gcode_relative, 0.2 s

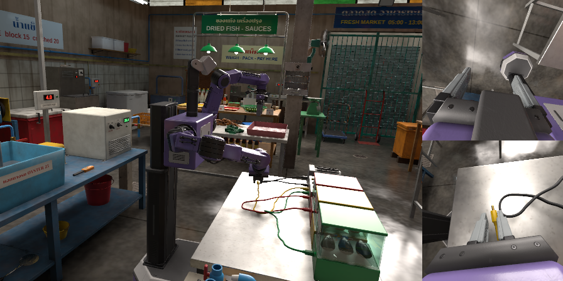R 430 -31 825, -6 66 -75, 100 9 1, 22. L 364 460 1111, 0 0 -100, 0 -100 0, 94. Base. Camera 539 -1496 1357, -24 95 -22, 97 25 5

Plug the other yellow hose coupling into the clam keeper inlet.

T1 G91 G1 X-0.7 Y-0.2 Z-3.0
